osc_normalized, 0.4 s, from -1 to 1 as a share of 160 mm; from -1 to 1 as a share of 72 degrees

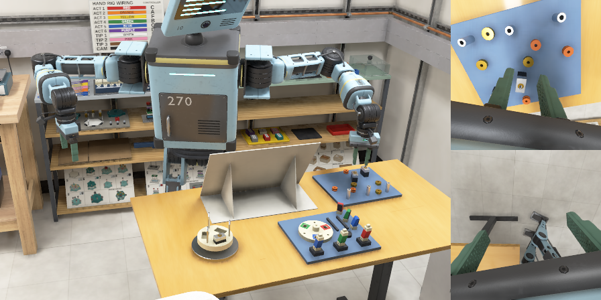R 304 -431 224, 0 -1 -100, -81 -58 1, 110. L 129 668 138, 0 0 -100, -9 -100 0, 34. Base. Camera 1931 187 1074, -89 -3 -45, -4 100 2

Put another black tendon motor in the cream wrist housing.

[0.000, 0.000, 0.000, 0.000, 0.000, 0.000, -1.00, -0.350, 0.009, -0.255, 0.006, 0.002, 0.056, 0.37, 0.000, 0.000, 0.000]
